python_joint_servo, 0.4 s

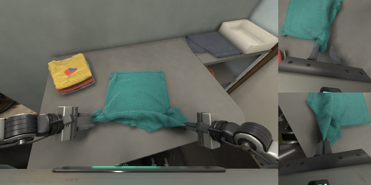R joints -39 47 -3 138 -137 50 -66, 265 -190 807, 42 46 -78, 88 0 47, 3. L joints 35 84 -87 134 -148 19 -24, 282 198 815, 37 -54 -76, -90 0 -44, 34. Torso joints 417. Base. Head 0 56. Camera 111 0 1278, 56 0 -83, 0 -100 0
right.servo_j([-0.688, 0.827, -0.046, 2.414, -2.389, 0.874, -1.152])
right.gripper.move(0.003)
left.servo_j([0.613, 1.471, -1.520, 2.337, -2.591, 0.337, -0.420])
left.gripper.move(0.034)
torso.move(0.417)
base.move(0.000, 0.000, 0.000)
head.move(-0.001, 0.980)

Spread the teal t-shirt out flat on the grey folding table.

right.gripper.move(0.000)
left.servo_j([0.806, 1.516, -1.488, 2.340, -1.874, 0.578, -0.848])
left.gripper.move(0.041)
head.move(-0.001, 0.978)
